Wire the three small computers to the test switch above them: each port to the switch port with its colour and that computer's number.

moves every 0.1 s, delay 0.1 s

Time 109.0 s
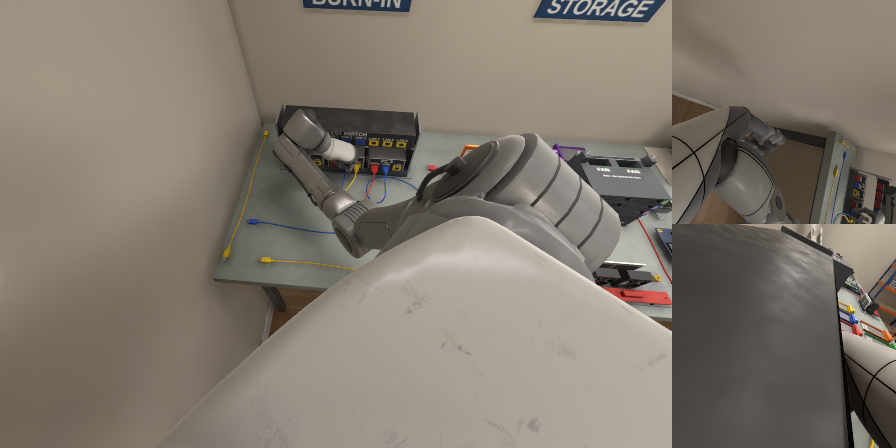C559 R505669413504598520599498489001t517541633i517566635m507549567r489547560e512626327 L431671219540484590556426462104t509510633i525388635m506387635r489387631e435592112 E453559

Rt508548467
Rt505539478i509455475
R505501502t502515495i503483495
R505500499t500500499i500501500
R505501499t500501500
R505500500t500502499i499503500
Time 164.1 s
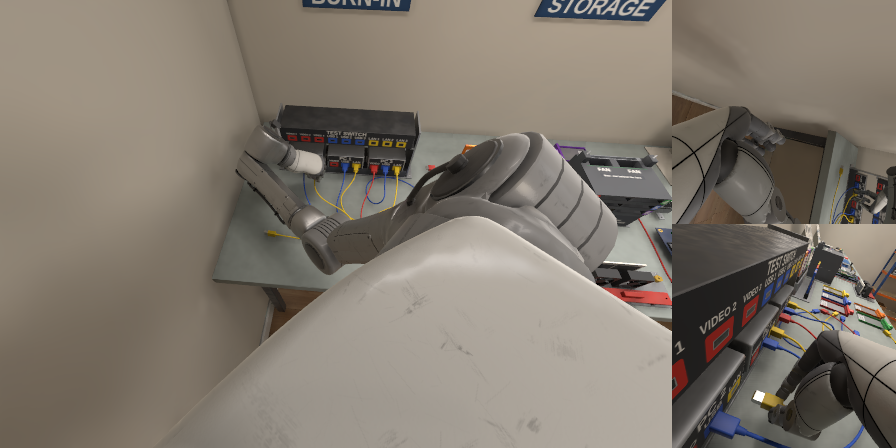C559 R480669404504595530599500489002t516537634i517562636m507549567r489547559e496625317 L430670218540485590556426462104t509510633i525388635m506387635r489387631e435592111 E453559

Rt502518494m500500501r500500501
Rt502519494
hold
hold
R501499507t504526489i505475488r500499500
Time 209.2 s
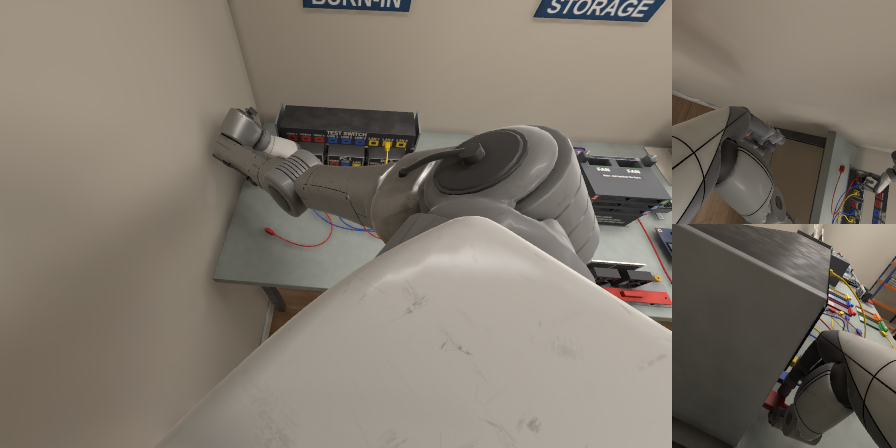C559 R462669416504598521599498490006t516535633i517567634m507549568r488546560e480601337 L431671219540484590556426462104t509510633i525388635m506387635r489387631e435592111 E453559

R503498498t500501499i500501499
R503496497
R502493496
R501490495t501503499i500499500
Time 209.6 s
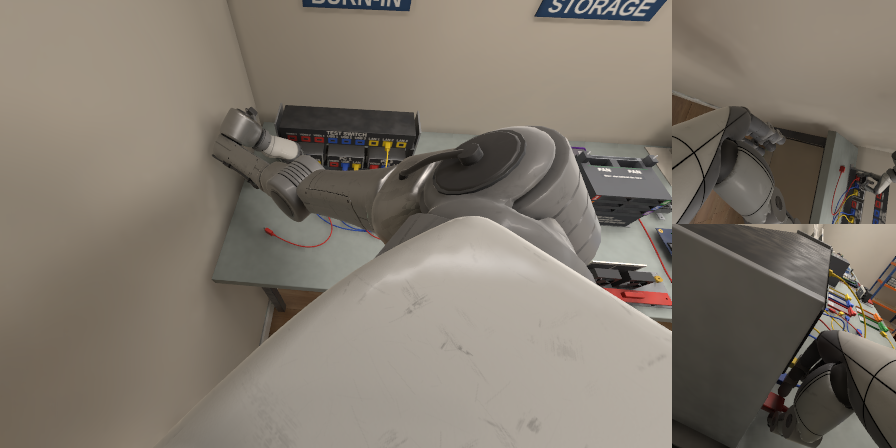C559 R462669414504598521599498490010t516532633i517568634m507549568r488546560e481603335 L431670218540485590556426462104t509510633i525388635m506387635r489387631e435592110 E453559

R501488493i500498500
R501486491t499497502i499505502m500498512r501497510
R499487485501498500500t499499502i499503502r501497511
R497487477502494500500t500497501
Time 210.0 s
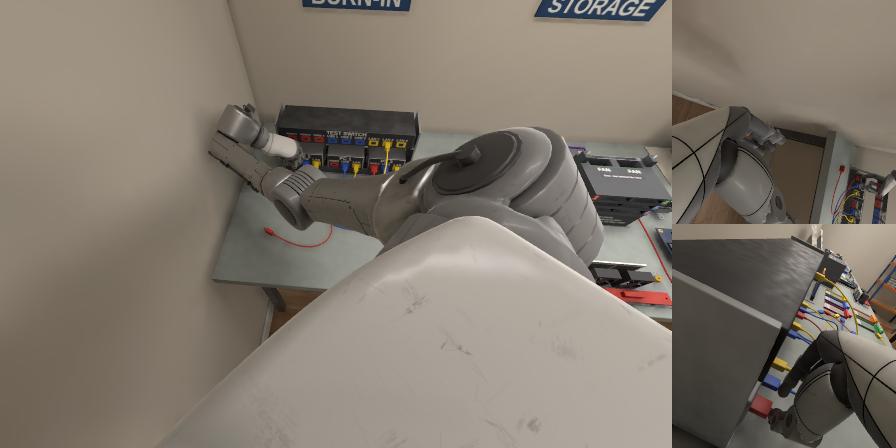C559 R462664412504598521599498490008t516534633i517568634m507548570r489545562e482607332 L430670218540485590556426462104t509510633i525388635m506387635r489387631e435592111 E453559

R497491471503490500500t500508498i501491498r500500502
R497495470504486500500t500501500i500498500r500500501
R497499469504483500500t500503499i500496499
R497502469504483501500t501512496i502488496m500500498r500500498
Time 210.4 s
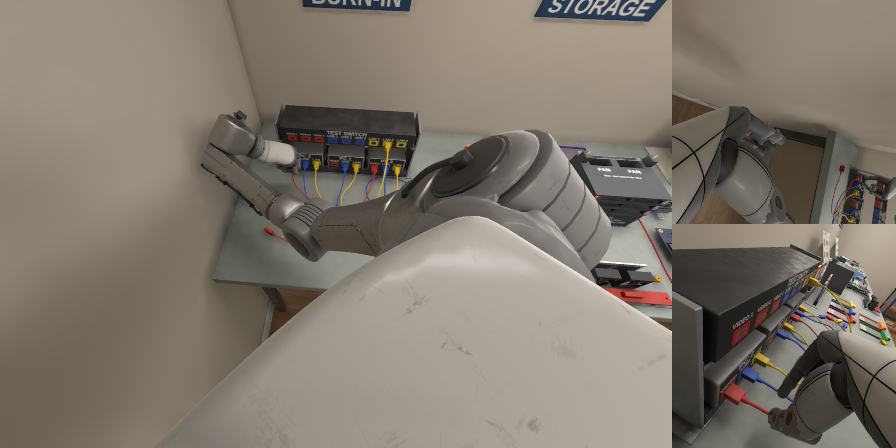C559 R460660401500597526600499504004t516536633i517566635m507547580r489543571e488619319 L431670218540484590556426462104t509510633i525388635m506387635r489387631e435592111 E453559

R497503469505483501500t500498500i500501500m499500501r500501500e526524470
R496504470505483501500t499495502i499504502r500500501e530521475
R497504470504483502500e532518479
R497504470504483502500e532516478
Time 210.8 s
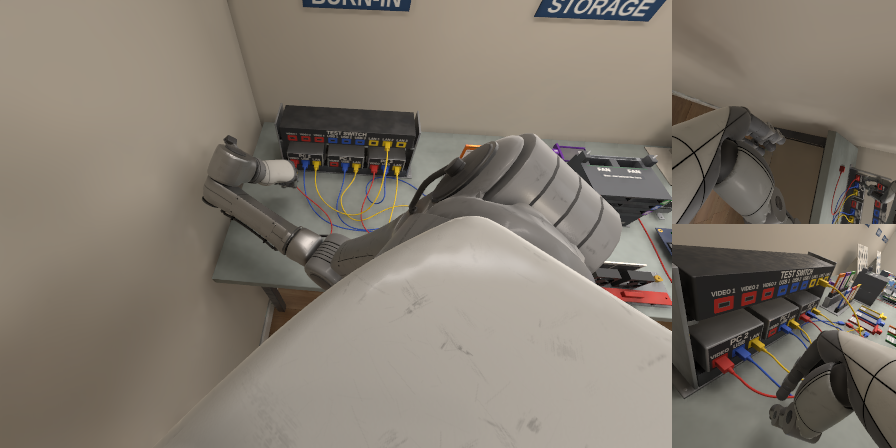C559 R458661387492595532595498530003t516537633i517565635m506547580r489544571e500630306 L430670218540484590556426462104t509510633i525388635m506387635r489387631e435592111 E453559

R498505470504483502500i500501500
R497505471503483503500
R497504471503483504500
R497504471503484504500
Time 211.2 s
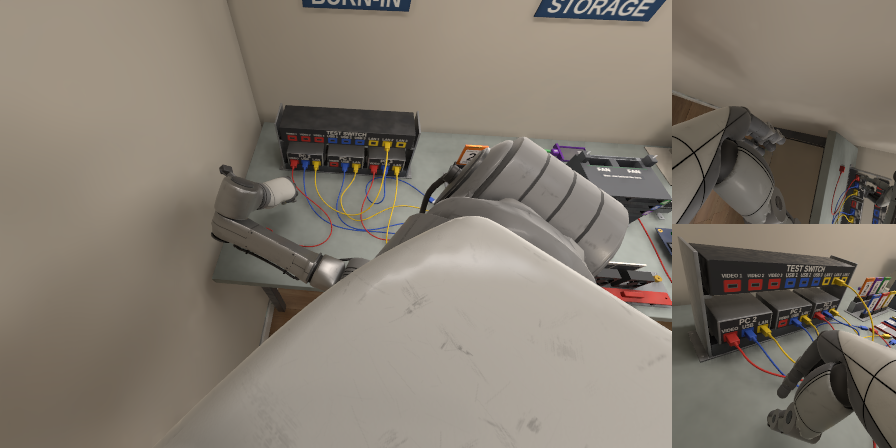C559 R455663374480592533584499554007t516533635i517567636m506547581r489543572e513637295 L430671218540484590556426462104t509510633i525388635m506387635r489387631e435592111 E453559

R498505471503484503500e534507485
R498507472503483503500e541504498
R498511474503483504500e545501510
R499515477502484505500e545498518
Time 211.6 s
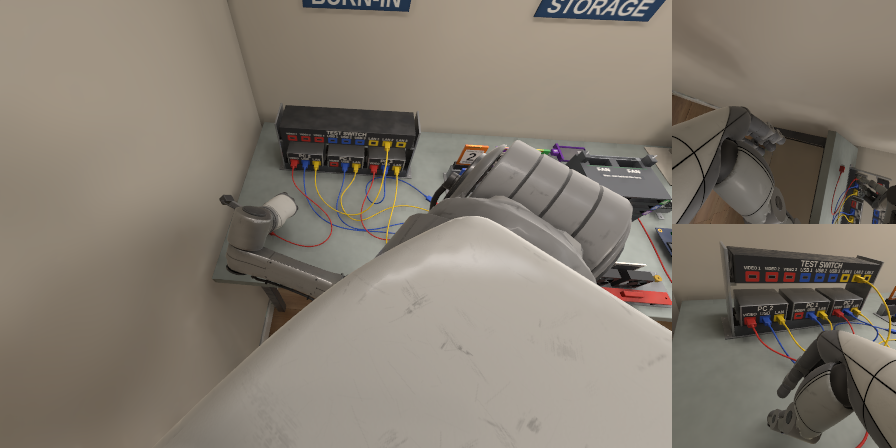C559 R453665361467589531568499573007t516533635i517567636m506547581r489543572e528640289 L430671218540484590556426462104t509510633i525388635m506387635r489387631e435592111 E453559

R500519484501488503500e535497521
R501521493500493502500e520497514
R501514499e508499505
R501505500e503500501
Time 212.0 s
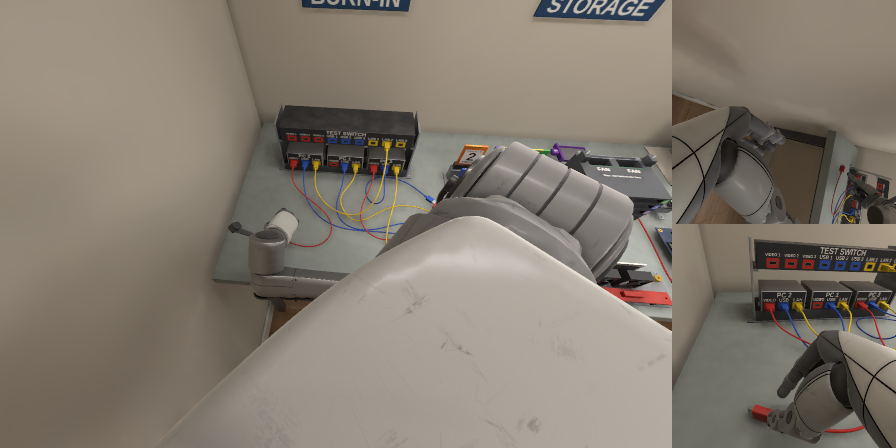C559 R451673354458587527554499584007t516533635i517567636m506547581r489543572e542639296 L430670218540485590556426462104t509510633i525388635m506387635r489387631e434592111 E453559

hold
hold
hold
hold
R496504504
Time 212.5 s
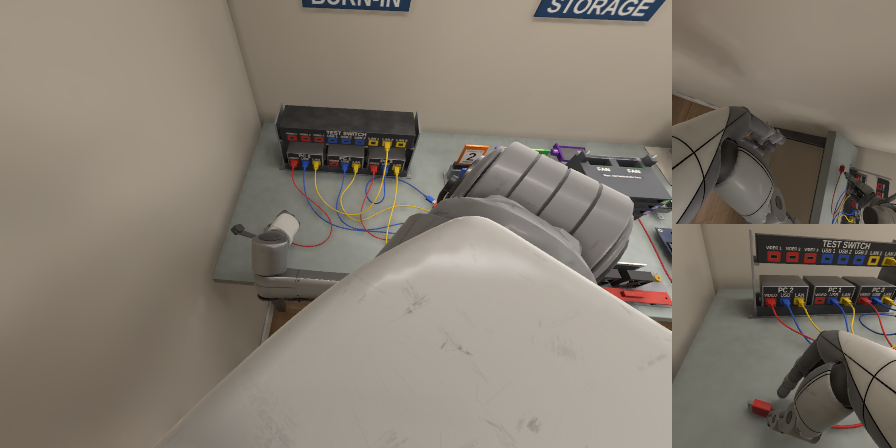C559 R451674354458587527553500585007t516533635i517567636m506547581r489543572e543639296 L430670218540485590556426462104t509510633i525388635m506387635r489387631e434592111 E453559

R491510508
R493512507
R497510503
R500507500
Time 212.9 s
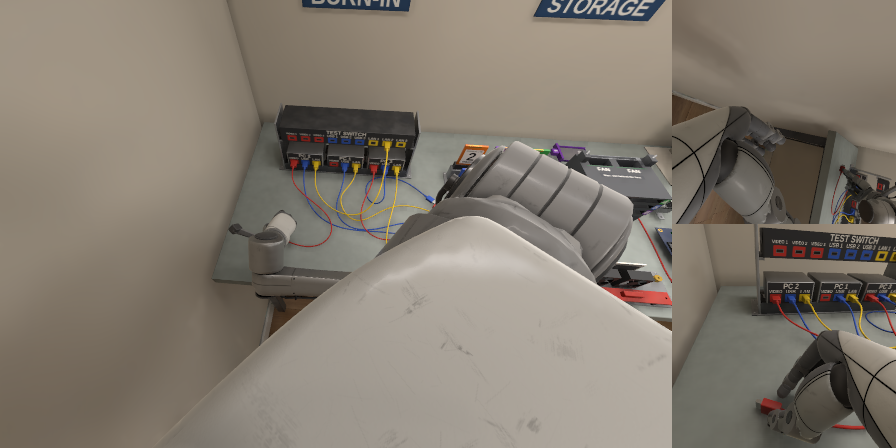C559 R449678356458587527553500584007t516533635i517567636m506547581r489543572e540639297 L430670218540485590556426462104t509510633i525388635m506387635r489387631e434592111 E453559

R501504500
hold
hold
Rt501503500i500498500
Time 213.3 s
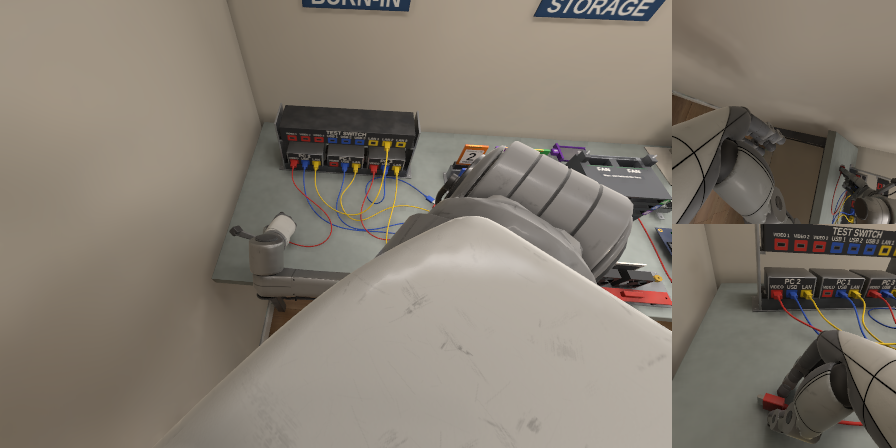C559 R448680356458587527553500585007t516533635i517567636m506547581r489543572e540639297 L430670218540485590556426462104t509510633i525388635m506387635r489387631e434592111 E453559

Rt501506500i500495500
Rt501506500i500495500
Rt501506500i501494500
Rt500502499i500498499
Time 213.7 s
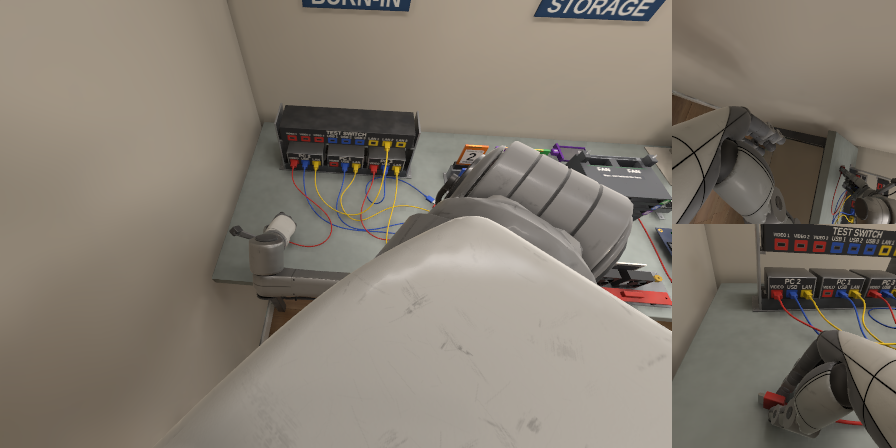C559 R448680356458587527553500585001t516538635i517563636m506547581r489543572e540639297 L430670218540485590556426462104t509510633i525388635m506387635r489387631e434592111 E453559

Rt502515494i503485494m500500498r500500498
Rt503529487i505472487m501500496r500500497
Rt505538480i507464480r500500497
Rt505537481m500500497r500500497
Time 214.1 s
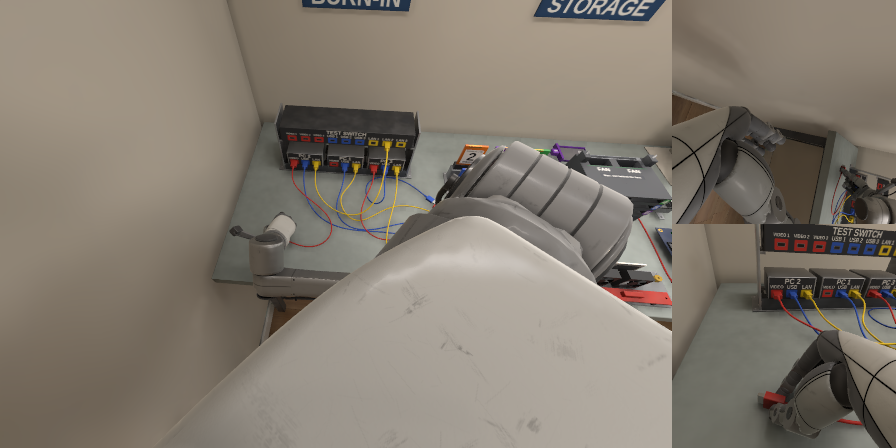C559 R448680356458587527553500585000t517540634i518561635m507547578r489543569e540639297 L430670218540485590556426462104t509510633i525388635m506387635r489387631e434592111 E453559

Rt505537481m500500497r500500497
Rt505536481m500500497r500500497
Rt505536481m500500497r500500497
Rt505536482m500500497r500501497
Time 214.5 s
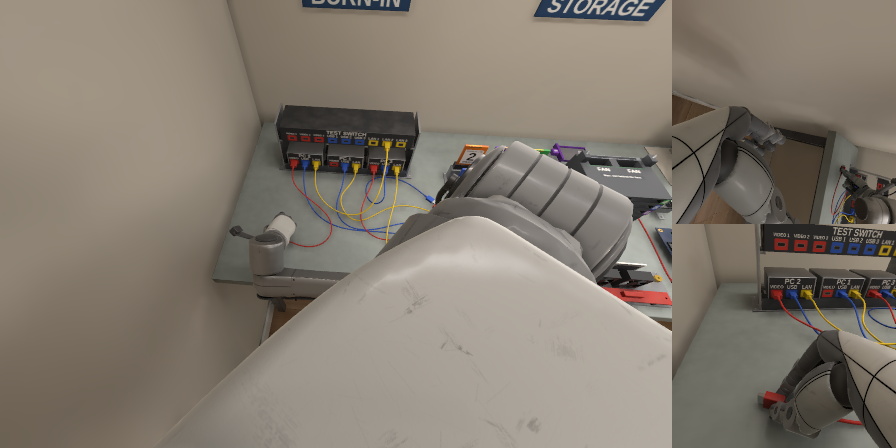C559 R448680356458587527553500585000t517541634i518561635m507547574r489543566e540639297 L430670218540485590556426462104t509510633i525388635m506387635r489387631e434592111 E453559

R501498500t505536482m500500497r500501497
R501488500500501500500t505536482m500500497r500501497
R502478501500503500500t505536482m500500497e497499502
R505470504497505502500t505536482m500501497r500501498e495499503
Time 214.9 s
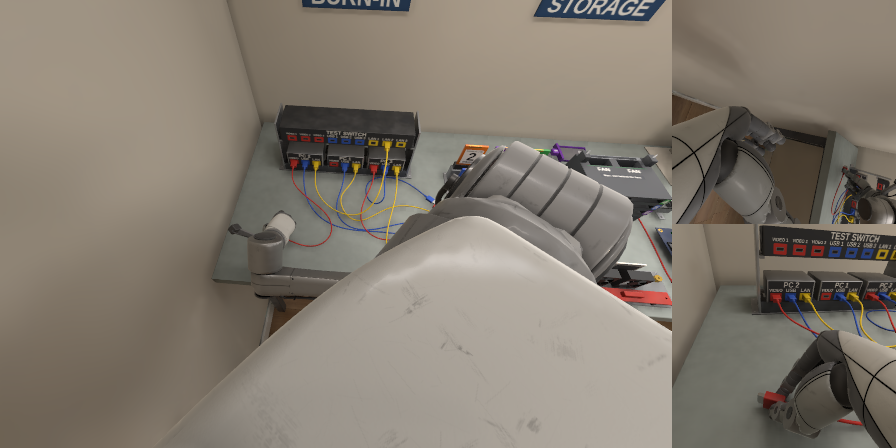C559 R448676356458587527554500584000t517541634i518561635m507547571r489545562e539639297 L430670218540485590556426462104t509510633i525388635m506387635r489387631e434592111 E453559

R507467508494508504500t505536482e493500502
R508472509491509506500t505536482r500502499e494499506
R508478510490510508500t505536482m500501499e496498511
R508481510489511509500t505536482e495499507
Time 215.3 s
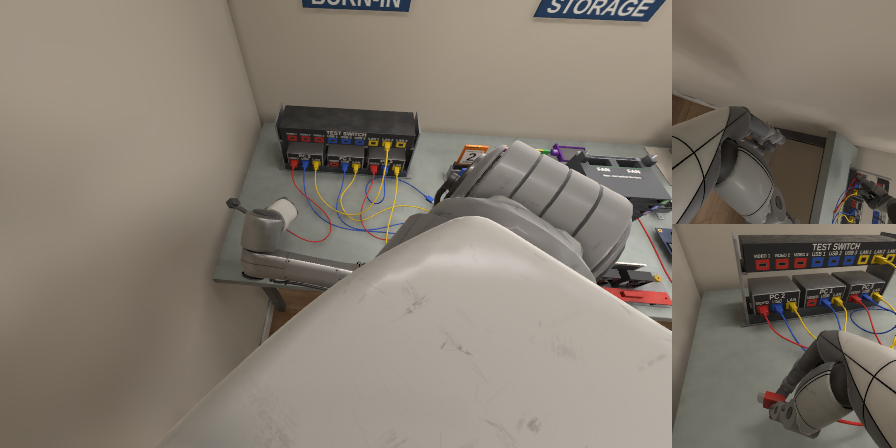C559 R451664359455586523564513576000t517541634i518561635m507548568r489546560e537638299 L430671218540484590556426462104t509510633i525388635m506387635r489387631e434592111 E453559

R509483510489510509500t505536482e493500502
R509484510489510510500t505536482e497499504
R509484510490511511500t505536482e500498509
R510484510491511511500t505536482e500498507
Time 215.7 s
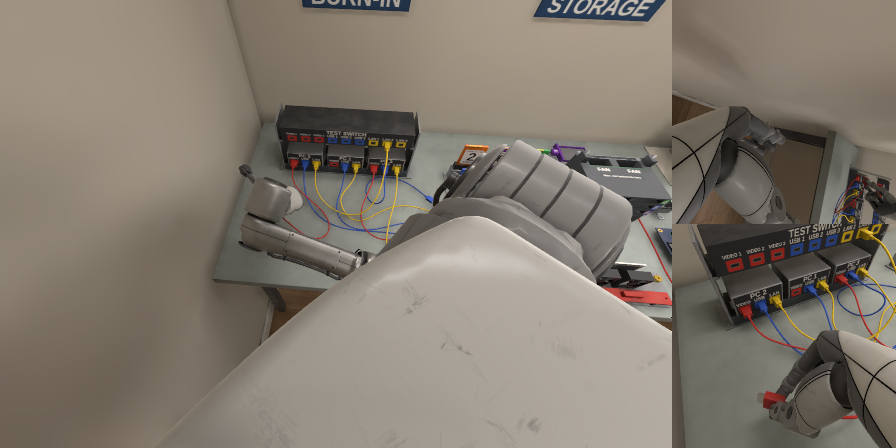C559 R454656363445582517571535561000t517541634i518561635m507549568r489547560e536638301 L430671218540485590556426462104t509510633i525388635m506387635r489387631e434592111 E453559

R511485511491510511500t505536482e501499506
R510485511491510511500t505536482e503498507
R510486511492510511500t505536482e501499503
R510486511492510512500t505536482e499500498
